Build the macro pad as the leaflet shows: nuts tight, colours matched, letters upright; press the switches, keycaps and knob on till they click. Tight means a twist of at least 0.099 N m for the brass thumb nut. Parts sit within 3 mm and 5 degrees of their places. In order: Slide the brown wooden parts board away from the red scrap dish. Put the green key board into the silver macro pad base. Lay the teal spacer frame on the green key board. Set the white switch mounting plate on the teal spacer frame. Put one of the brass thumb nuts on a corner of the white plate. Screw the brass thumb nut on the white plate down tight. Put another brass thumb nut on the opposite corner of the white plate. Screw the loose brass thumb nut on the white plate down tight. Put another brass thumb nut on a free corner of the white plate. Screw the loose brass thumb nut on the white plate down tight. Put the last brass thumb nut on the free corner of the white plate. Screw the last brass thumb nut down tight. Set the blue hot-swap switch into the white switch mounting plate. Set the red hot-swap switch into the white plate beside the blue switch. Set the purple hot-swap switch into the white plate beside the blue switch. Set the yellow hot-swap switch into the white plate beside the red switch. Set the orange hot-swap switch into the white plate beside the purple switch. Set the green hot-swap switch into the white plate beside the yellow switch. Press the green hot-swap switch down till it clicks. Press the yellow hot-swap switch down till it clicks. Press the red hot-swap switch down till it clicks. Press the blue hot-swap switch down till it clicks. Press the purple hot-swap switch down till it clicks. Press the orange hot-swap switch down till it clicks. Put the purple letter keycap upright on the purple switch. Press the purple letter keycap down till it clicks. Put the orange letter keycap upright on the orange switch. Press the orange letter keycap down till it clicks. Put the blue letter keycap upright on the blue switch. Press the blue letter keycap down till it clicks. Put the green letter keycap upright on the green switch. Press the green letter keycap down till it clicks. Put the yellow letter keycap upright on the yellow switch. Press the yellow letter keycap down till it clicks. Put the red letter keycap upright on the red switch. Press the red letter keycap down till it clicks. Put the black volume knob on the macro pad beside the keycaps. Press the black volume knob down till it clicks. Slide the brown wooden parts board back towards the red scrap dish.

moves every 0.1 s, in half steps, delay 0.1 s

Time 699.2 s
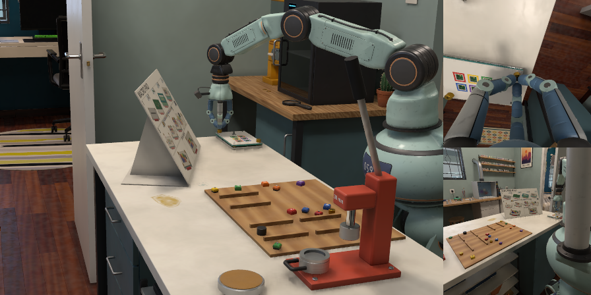C515 R503632824500600500490500600005t500490647i509505646m491505647e564538771

R502500501498382499500
R500500500500378500500
R500500500500378500500
R500502500500382500500
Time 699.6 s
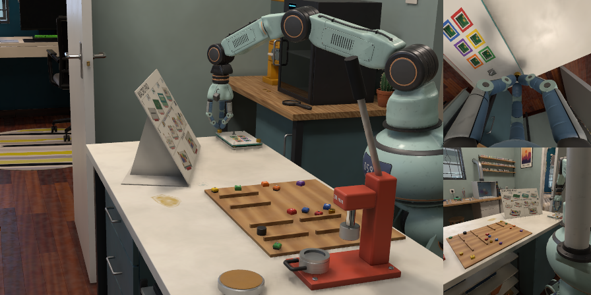C515 R503632824500600500416500554005t500490647i509505646m491505647e564538771

R500502500498382499500
R500500500498380499500
R500500500500382500500
R500500500500382500500
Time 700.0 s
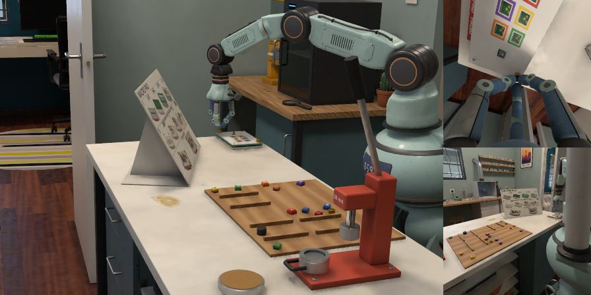C515 R503632824500600500405500469005t500490647i509505646m491505647e564538771

R500500500500378500500
R500500500500380500500
R500500500498378499500
R500502500498378499500
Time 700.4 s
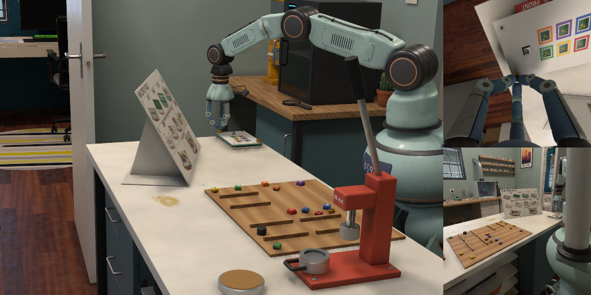C515 R503632824500600500465500407005t500490647i509505646m491505647e564538771

R500502500499382502500
R500500500499390502500
R500500500500428500500
hold
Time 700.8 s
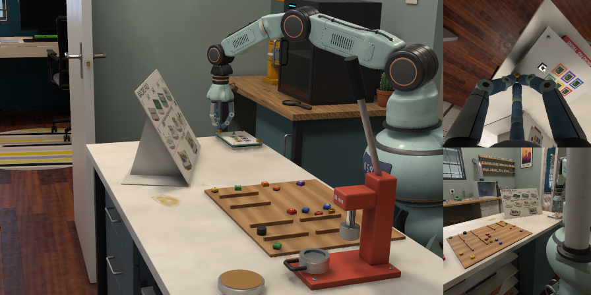C515 R503632824500600500549500413005t500490647i509505646m491505647e564538771

R500500500500496500500
hold
hold
R500512500
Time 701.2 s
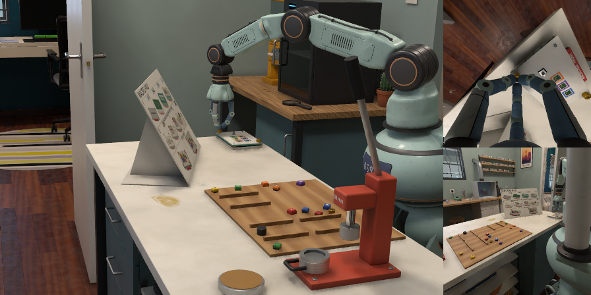C515 R503632824500600500559500419005t500490647i509505646m491505647e564538771

R500520500500508500500
R500516500500550500500
R502510501500594500500
R502510501501616498500
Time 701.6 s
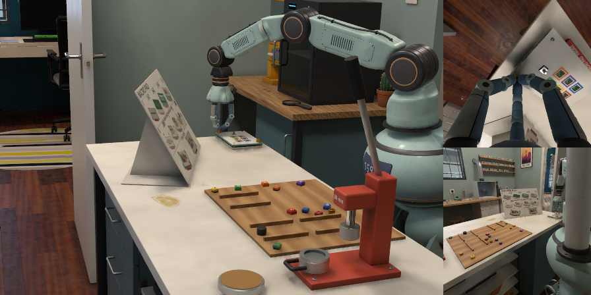C515 R503634824500600500537500407004t500490647i509505646m492505646e564539771

R500510500501620498500t500501500
R500510500500622500500m499499501
R502510501500624500500
R502510501501622498500
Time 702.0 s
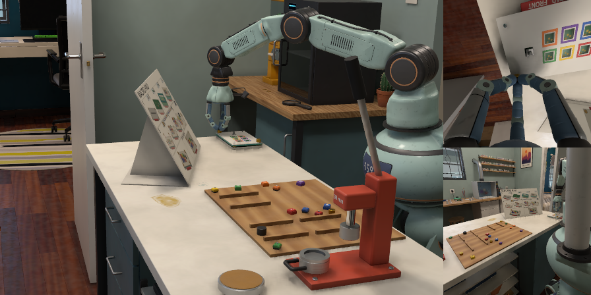C515 R503634824499600500452500412004t500490647i509505646m492506646e564539771

R500510500501622498500i498501501m498498502
R500510500500622500500
R502510501500622500500m497498502
R502512501500622500500i498501500m497499501
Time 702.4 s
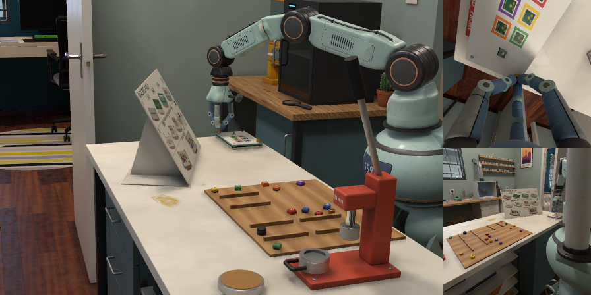C515 R502634824499600501401500485003t500490647i509504647m492505647e564539771

R502512501498620499500
R503512499498620499500
R503512499501620498500m497500501
R503512499501620498500i499502499
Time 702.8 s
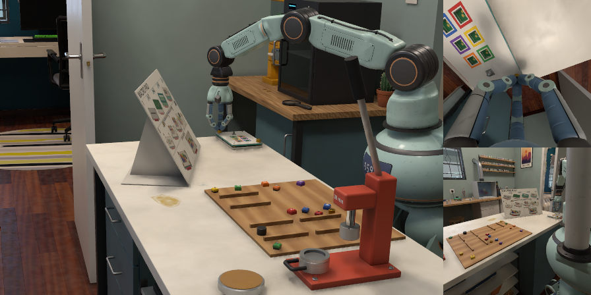C515 R502634824500600500426500568003t500490647i509504647m492505646e564539771

R502512501500620500500t500499500m497500501
R502512501500620500500
R501512498500622500500
R501510498500622500500m496500502
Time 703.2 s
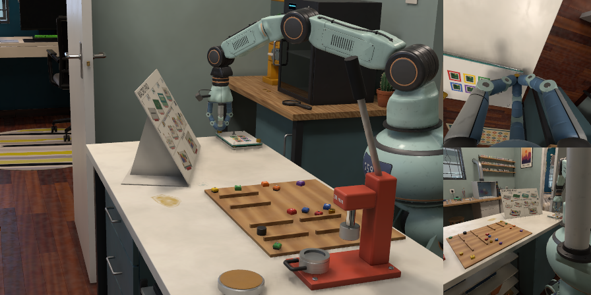C515 R503634824500600500506500600003t500490646i508505646m492504646e564539771

R500510500500622500500
R500510500500620500500m496500502
R500510500500622500500i500500501
R500510500500622500500
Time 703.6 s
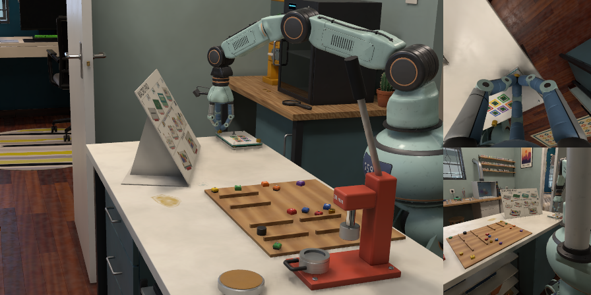C515 R503634824500600500582500557003t500490646i508506646m492504646e564539771

R500510500500624500500t500499501
R500512500501620498500i501499500m496501502
R500512500501612498500
R500512500500572500500
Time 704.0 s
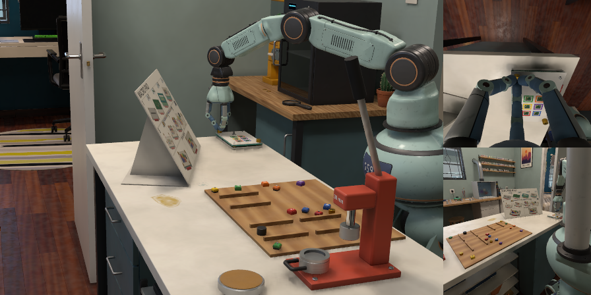C515 R503634824500600500596500472003t500490646i508506646m492505646e564539771

R500512500500526500500
Ri501499501m496501503
hold
R499508502t500498501
R499498502m495501502
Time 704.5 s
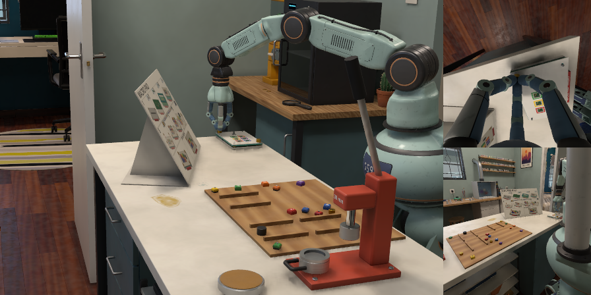C515 R503634823500600500588500452003t500490646i508505647m492505646e564539771

R500488500500494500500i502499500m495501502
R500488500500452500500t500501500i500500499m498500501
R500494500500406500500m502500499
R500500500498384499500m503499498
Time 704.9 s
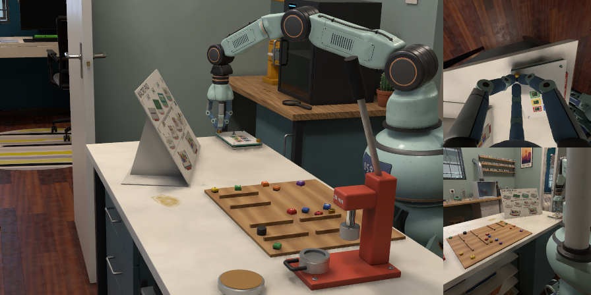C515 R503632824500600500594500466007t500489647i509505647m488506649e564538771

R500500500498380499500
R500500500499382502500m502500499
R500500500499378502500
R500500500500378500500
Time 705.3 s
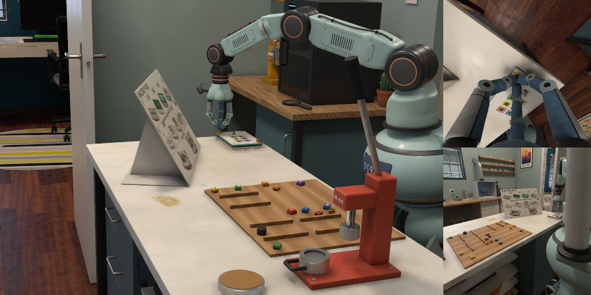C515 R503632824500600500587500550004t500490647i509505646m491505647e564538771

R500500500500382500500
R500500500498380499500
R502500501498382499500
R500502500500382500500
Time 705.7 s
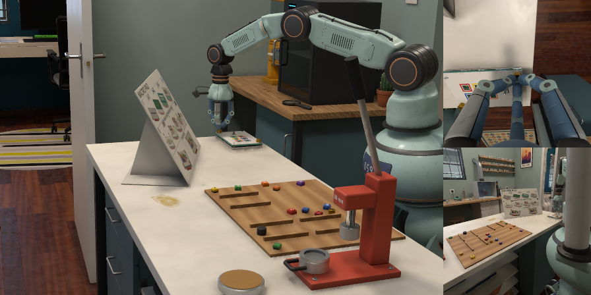C515 R503632824500600500513500599004t500490647i509505646m491505647e564538771

R500500500499378502500
R500500500498380499500
R500500500498382499500
R500502500498378499500
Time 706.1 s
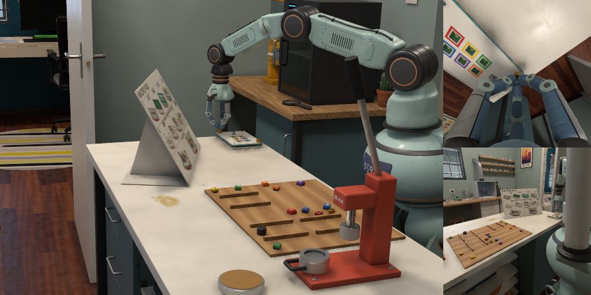C515 R503632824500600500431500573004t500490647i509505646m491505647e564538771

R500502500500382500500
R500500500500382500500
R500500500498380499500
R500500500498378499500
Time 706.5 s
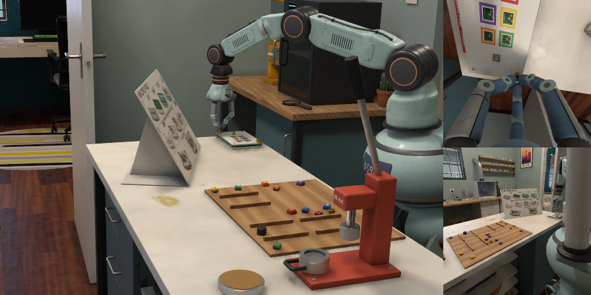C515 R503632824500600500400500492004t500490647i509505646m491505647e564538771

R500502500499380502500
R500500500499382502500
R500500500500380500500
R500500500500382500500
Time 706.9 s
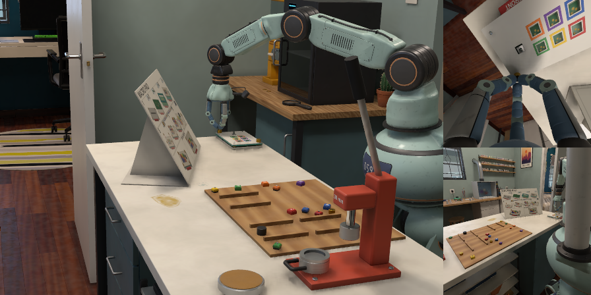C515 R503632824500600500445500416004t500490647i509505646m491505647e564538771

R500502500500380500500
R500500500500382500500
R500500500498388499500
R500500500500428500500
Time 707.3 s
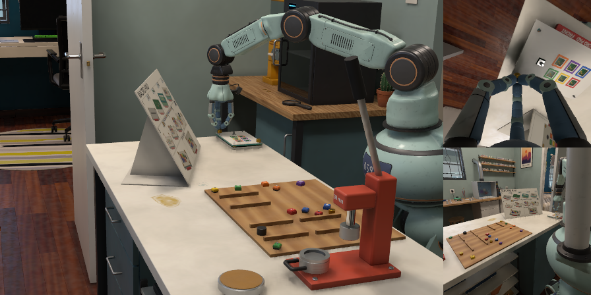C515 R503632824500600500530500405004t500490647i509505646m491505647e564538771

R500502500500474500500
R500500500
hold
R500502500
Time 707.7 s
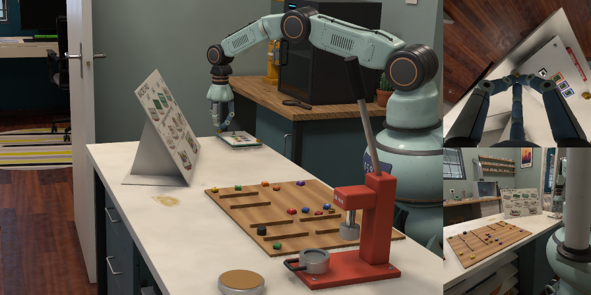C515 R503632824500600500559500420004t500490647i509505646m491505647e564538771

R500510500
R500520500500508500500
R500516500500550500500
R502510501500596500500
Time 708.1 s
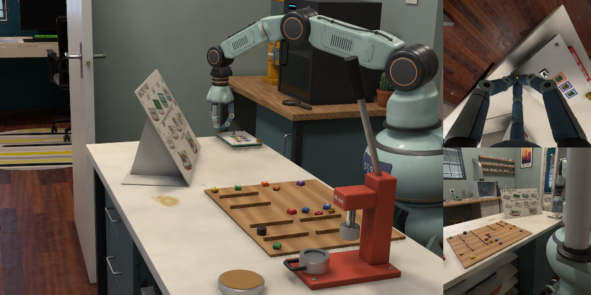C515 R503634824500600500553500415004t500490647i509505646m492506646e564539771

R502510501500616500500i499501501m499499501
R502510501501622498500
R500510500501622498500m499498501
R500512500500622500500t500499499
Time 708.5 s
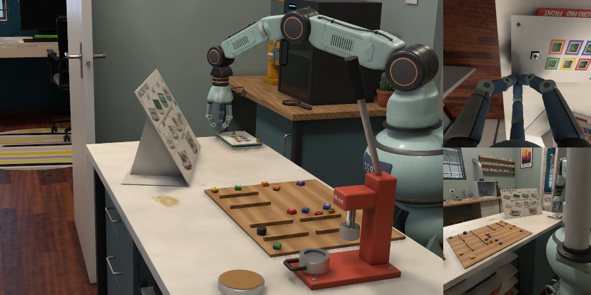C515 R503634824500600500471500404004t500490647i509504646m492506646e564539771

R502512501500620500500
R502512501501624498500
R502512501501620498500i499502500m498498500
R502512501500622500500t500500501i499502501
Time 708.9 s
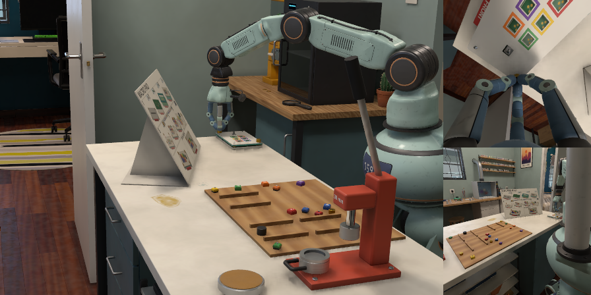C515 R502634823500600501407500462004t500490646i509504646m492505646e564539771

R502512501500622500500
R502510501500620500500i498502500m500499500
R502510501500624500500t500504498i495498498m505497498
R502510501498620499500t500505497i493497496m507496496
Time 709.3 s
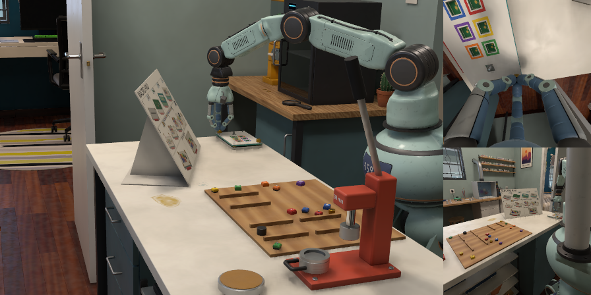C515 R502634824499600501413499550003t500490647i508504646m491505646e564539771

R502510501498620499500t500504498i495498497m506497497
R503510499501620498500t500501499i495499498m504497498
R503510499501624498500t500502499m505497498
R501510498500622500500t500503499i493498497m506496497
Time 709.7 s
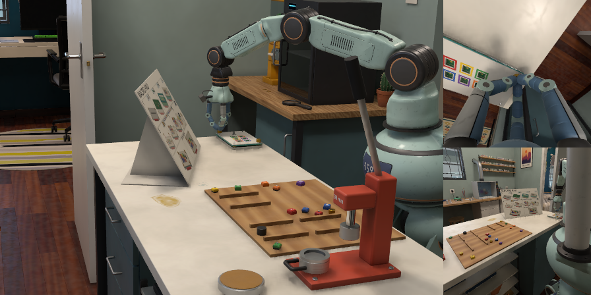C515 R503634824500600501484499599002t500492645i508503646m492505646e564539771

R501510498500622500500i492498497m507495497
R501510498500620500500t500504498m507495496
R501510498500622500500t500503499i493498497m506495497
R500510500500620500500t500502499i494499497m505496497
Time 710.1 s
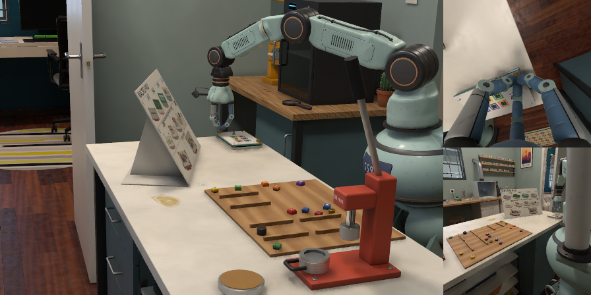C515 R503634824500600500568500574002t500492646i508503646m492505646e564539771

R498510499500620500500t500501499i495499498m504497498
R498510499500624500500i496500499m503498499
R498510499500622500500t500499500i497500499
R498510499500612500500t500501499i496499498m504497498
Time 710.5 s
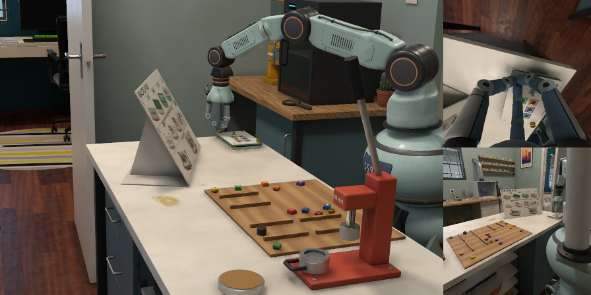C515 R503634824500600500600500493002t500491645i508503646m492506646e564539771

R499510502501572498500t500499501i501503500m499499500
R499510502i500503501
R499510502500506500500m498498501
Ri501502501
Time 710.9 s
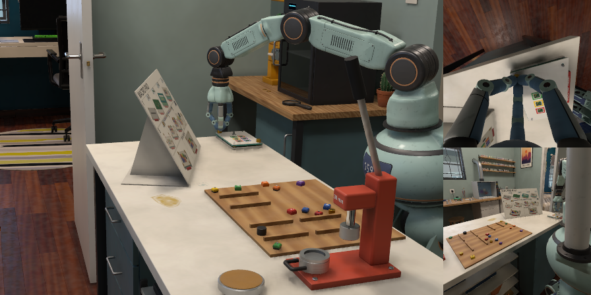C515 R503634824500600500588500452002t500492645i508504646m492507646e564539771

Rt500498501i501502501
R500504500m498497501
R500492500t500497502i501502501
R499486502500478500500m497497501
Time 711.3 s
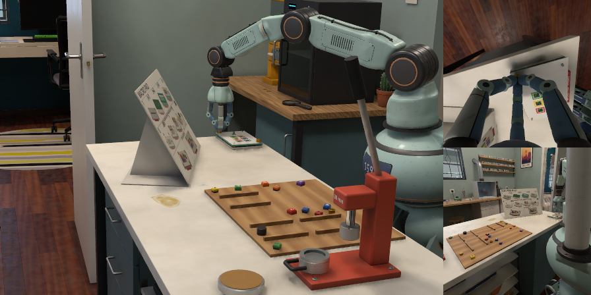C515 R503634824500600500588500452004t500491646i509506647m492505647e564539771

R500490500500430500500t500499501i500499500m499500500
R500496500500394500500t500501500m501501500
R500500500498382499500t500501499
R500500500498380499500t500501499
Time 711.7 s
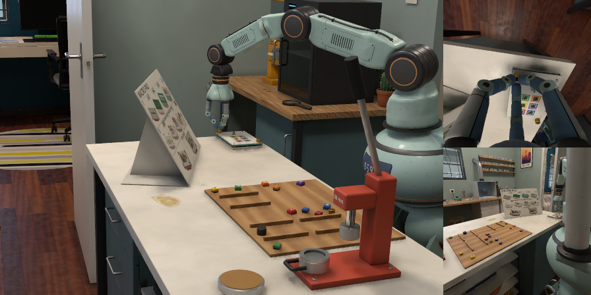C515 R503632824500600500600500507005t500489647i509505647m490504647e564538771

R500500500499382502500
R500500500499380502500
R500500500500380500500
R500502500498378499500
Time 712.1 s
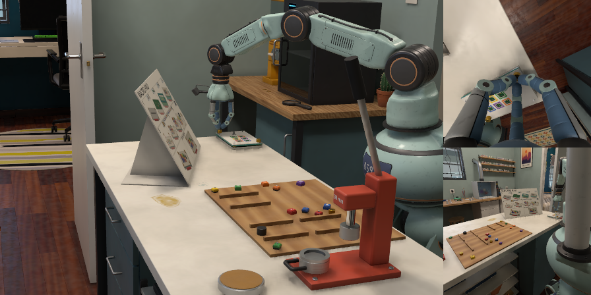C515 R503632824500600500558500582004t500490646i509505647m491505647e564538771

R500500500498378499500
R500500500500380500500
R500500500499382502500
R500502500498380499500
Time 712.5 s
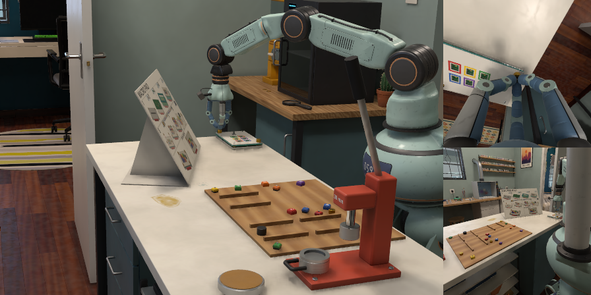C515 R503632824500600500472500596004t500490646i509505647m491505647e564538771

R502502501498380499500
R500500500500380500500
R500500500500380500500
R500500500498380499500
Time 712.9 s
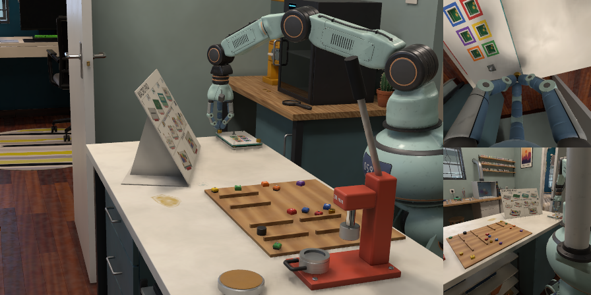C515 R503632824500600500407500537004t500490646i509505647m491505647e564538771

R500500500498382499500
R500500500499382502500
R500500500499380502500
R500500500500382500500
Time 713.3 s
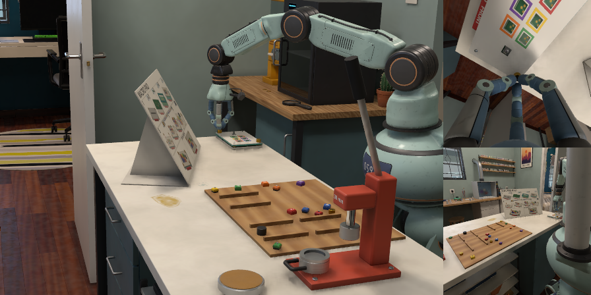C515 R503632824500600500413500450004t500490646i509505647m491505647e564538771

R500502500500380500500
R500502500500382500500
R500500500500382500500
R500500500500380500500
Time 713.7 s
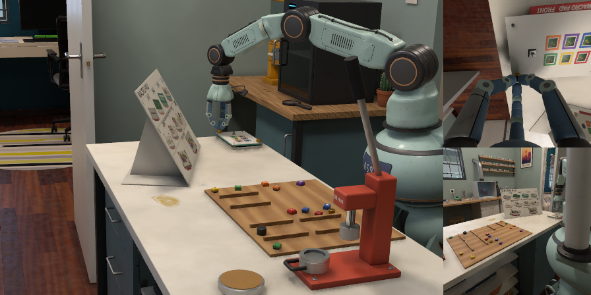C515 R503632824500600500485500401004t500490646i509505647m491505647e564538771

R500500500500382500500
R500500500500402500500
R500500500500448500500
hold
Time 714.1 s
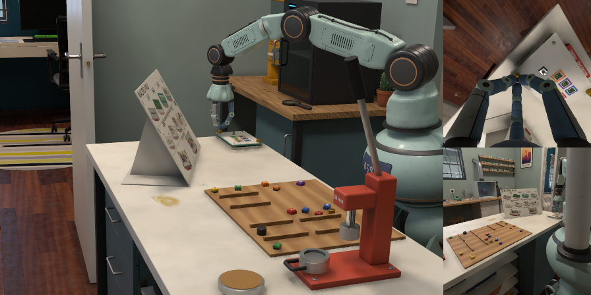C515 R503632824500600500558500418004t500490646i509505647m491505647e564538771

hold
R500512500
R500520500500510500500
R500516500500550500500
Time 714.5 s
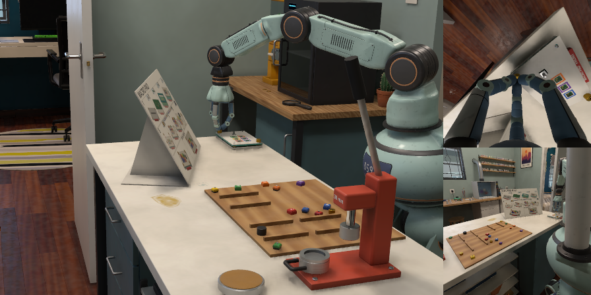C515 R503634824500600500558500419004t500490646i509505647m491505647e564539771

R500512500500594500500
R500512500501618498500
R502512501501622498500i499501500m499500500
R502512501500622500500
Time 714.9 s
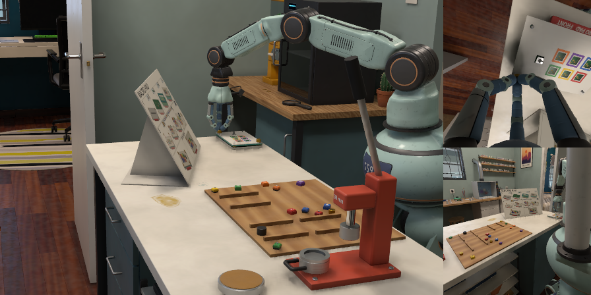C515 R503634823500600500494500400004t500490647i509504647m492505646e564539771

R502512501500622500500
R501510503500622500500m500500501
R499510502500622500500
R500510500501622498500i499502500
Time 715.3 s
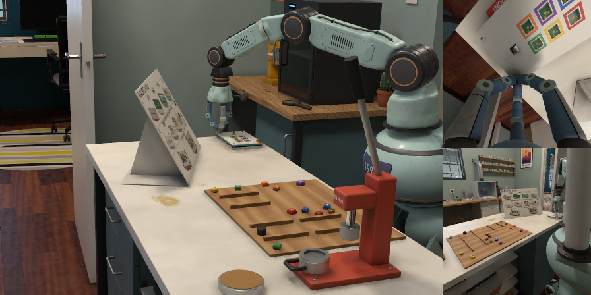C515 R503634824499600500418500443004t500490646i509504646m492505646e564539771

R502512501501620498500i498502500m499500501
R502512501500620500500
R502512501500622500500
R502512501500622500500
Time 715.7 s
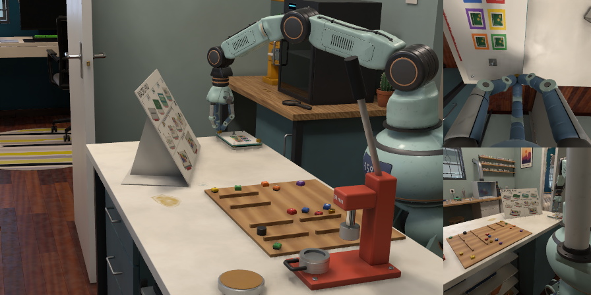C515 R503634824500600501404499528004t500490646i510504646m492505646e564539771

R502512501500622500500i497503500m498500501
R502512501498620499500
R500512500498622499500
R500510500500620500500i497503501
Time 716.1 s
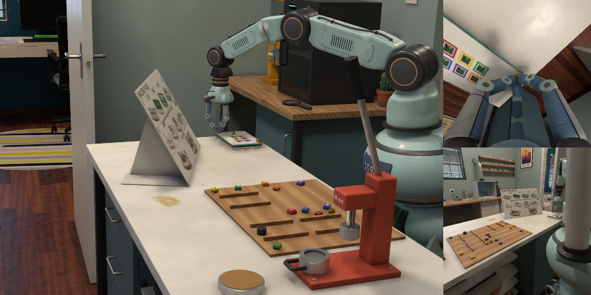C515 R503634824500600500462500593004t500490646i509505646m492505646e564539771

R501510498500622500500i498502501
R501510498500622500500m498501502
R500512500501622498500i500501501
R500512500501622498500t500500501
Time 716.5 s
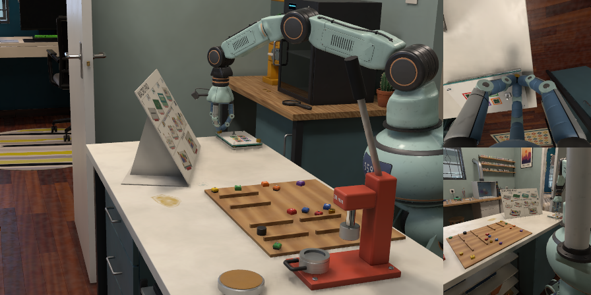C515 R503634824500600500549500587003t500490646i507506647m491505646e564539771

R501512498500620500500
R501512498500622500500i501501500
R500512500500622500500i501500500
R500512500500622500500
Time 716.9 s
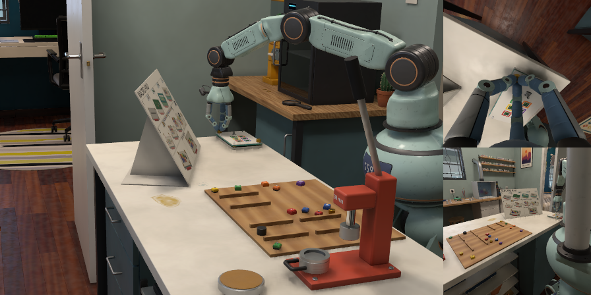C515 R503634824500600500599500515003t500490647i507506647m492505647e564539771

R500512500500612500500i501500500
R500512500500574500500t500500499i501500500
hold
Rm497500501
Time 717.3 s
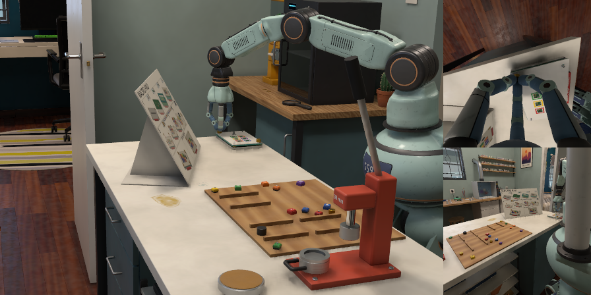C515 R503634823499600500588500453003t500490647i508506647m492505646e564539771

Ri501499500
R499508502
R499498502m496500502
R500486500501494498500
R500486500500452500500
R500492500500406500500m501500499
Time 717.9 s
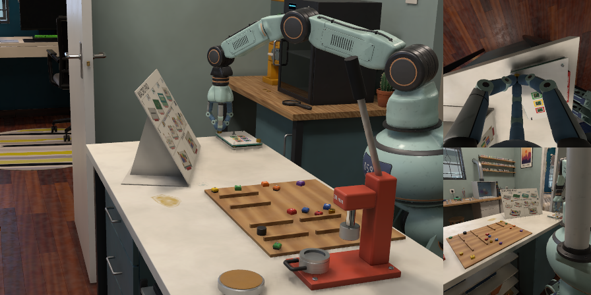C515 R503633824500600500589500454005t500490646i509505646m489505648e564538771

R500500500500384500500m502500499
R500500500498380499500m502500499
R500500500498380499500
R500500500499378502500
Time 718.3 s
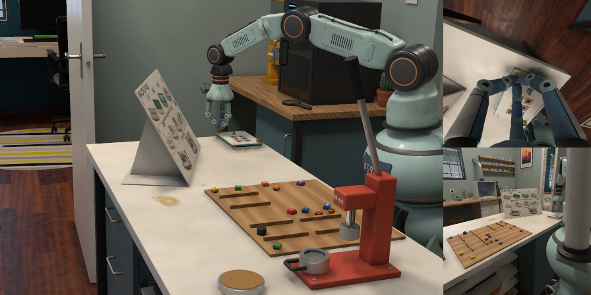C515 R503632824500600500595500530005t500490646i509505646m490505647e564538771

R500502500499382502500
R502500501500382500500
R500500500498382499500
R500500500498380499500
